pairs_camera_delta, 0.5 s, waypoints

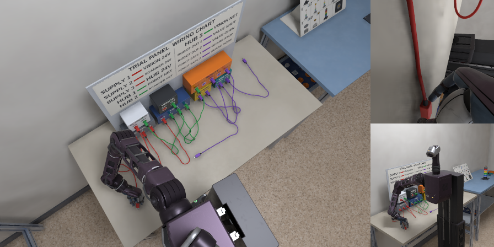R -234 392 1258, 11 94 33, 99 -13 4, 16, tips 13 19 104, 13 60 105, 6 36 62, -8 34 55, -18 32 50. Base. Camera 1322, -1 -38 -92

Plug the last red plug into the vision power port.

position x=+0 y=+0 z=+1 rotation rx=+0.0 ry=-0.1 rz=+0.0 grip=-6 thumb thumb_x=+0 thumb_y=+4 thumb_z=+0 index index_x=+0 index_y=-4 index_z=+0 middle middle_x=+0 middle_y=+0 middle_z=+0 ring ring_x=+0 ring_y=+0 ring_z=-1 little little_x=+0 little_y=+0 little_z=+0 | base forward=+0 left=+0 turn_left=+0.0
